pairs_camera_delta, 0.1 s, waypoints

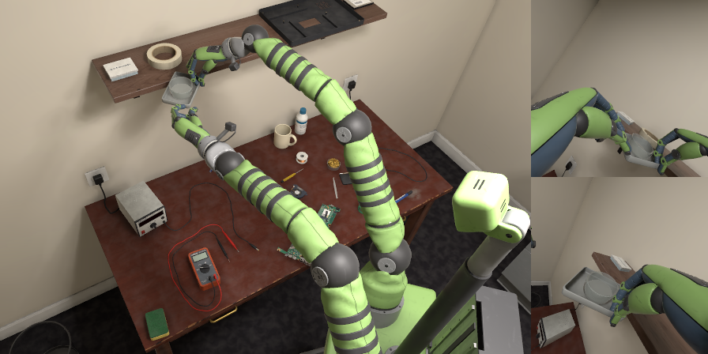R -206 -303 1436, -34 53 78, -91 -40 -12, 0, tips 14 33 146, 24 47 144, 6 48 144. L -218 -193 1296, -16 -58 80, 92 21 33, 7, tips 16 -24 147, 16 -59 144, 5 -34 83. Camera 2363, 5 -64 -77

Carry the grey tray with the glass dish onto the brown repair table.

R: position x=+0 y=+0 z=+0 rotation rx=-0.1 ry=+0.1 rz=-0.1 thumb thumb_x=+2 thumb_y=+19 thumb_z=-2 index index_x=-3 index_y=-12 index_z=-6 middle middle_x=+0 middle_y=-7 middle_z=-3 | L: position x=-1 y=-24 z=+33 rotation rx=-0.1 ry=-0.3 rz=-0.6 grip=+1 thumb thumb_x=+0 thumb_y=+1 thumb_z=+0 index index_x=+0 index_y=+0 index_z=+0 middle middle_x=+1 middle_y=+0 middle_z=+0
